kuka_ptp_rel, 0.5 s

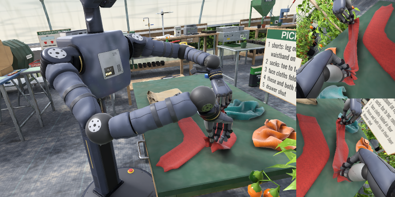R joints 57 12 -47 70 71 -78 -42, 595 2 899, 0 0 -100, 14 99 0, 0, tips 16 39 126, 22 52 126, 7 52 126, -13 47 121, -28 49 109. L joints 57 63 -65 106 79 -52 -6, 526 243 898, 0 0 -100, -71 71 0, 0, tips 15 -43 125, 23 -53 126, 5 -50 126, -12 -47 121, -28 -49 109. Torso joints 685. Base. Camera 794 -590 1317, -58 72 -38, 80 60 -9

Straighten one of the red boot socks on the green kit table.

R: PTP_REL {A1 -5.13, A2 8.09, A3 1.86, A4 15.46, A5 1.01, A6 -2.72, A7 5.77}
L: PTP_REL {A1 -1.22, A2 1.92, A3 -0.12, A4 11.50, A5 -7.36, A6 -1.28, A7 11.95}
L: SET_thumb({thumb_x 0.0, thumb_y -0.9, thumb_z 0.1})
